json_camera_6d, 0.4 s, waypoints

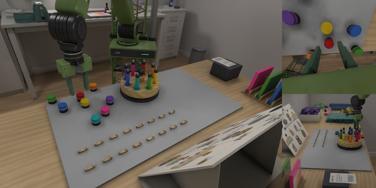R -246 -12 675, -6 82 57, -72 36 -59, 51. Base. Camera 442, 6 -82 -57
{"arm": {"position": [-0.246, -0.012, 0.675], "rotation": [0.691, 0.444, -0.570, -0.720, 0.357, -0.595], "gripper": 0.051}, "base": [0.000, 0.000, 0.000]}

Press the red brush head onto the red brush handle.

{"arm": {"position": [-0.247, -0.004, 0.681], "rotation": [0.691, 0.444, -0.571, -0.721, 0.357, -0.594], "gripper": 0.047}, "base": [0.000, 0.000, 0.000]}
